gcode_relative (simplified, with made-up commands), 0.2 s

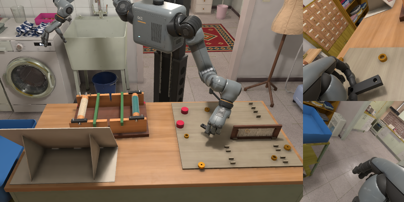R 424 -510 224, 0 0 -100, 91 -42 0, 96, tips 17 -13 122, 29 106 123, 6 107 125, -18 107 121. L 375 557 48, 0 0 -100, -100 -7 0, 4, tips 16 -31 107, 25 -58 109, 6 -45 64, -14 -42 57. Base. Camera 1203 823 839, -64 -48 -60, -61 80 1

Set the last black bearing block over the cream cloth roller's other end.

T2 G91 G1 X0.0 Y0.0 Z0.0 A0.0 B0.0 C0.0 S0.0
M100 (base) 0.0 0.0 -0.4
